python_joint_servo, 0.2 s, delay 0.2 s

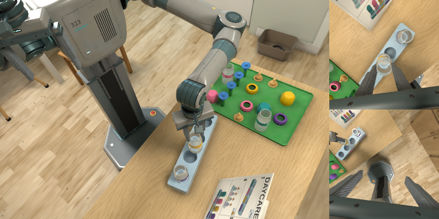R joints 135 49 -84 128 -42 101 -64, 339 -218 545, 0 0 -100, -50 -87 0, 128. L joints 77 19 -80 93 78 -97 50, 612 42 181, -1 0 -100, -37 -93 0, 44. Torso joints 855. Base. Camera 946 -227 998, -51 26 -82, 63 76 -14
right.servo_j([2.351, 0.853, -1.468, 2.236, -0.733, 1.755, -1.123])
right.gripper.move(0.128)
left.servo_j([1.342, 0.338, -1.392, 1.624, 1.364, -1.685, 0.875])
left.gripper.move(0.044)
torso.move(0.855)
base.move(0.000, 0.000, 0.000)

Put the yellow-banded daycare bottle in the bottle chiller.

right.servo_j([2.350, 0.852, -1.469, 2.238, -0.734, 1.752, -1.121])
left.servo_j([1.337, 0.256, -1.409, 1.554, 1.341, -1.664, 0.888])
left.gripper.move(0.040)
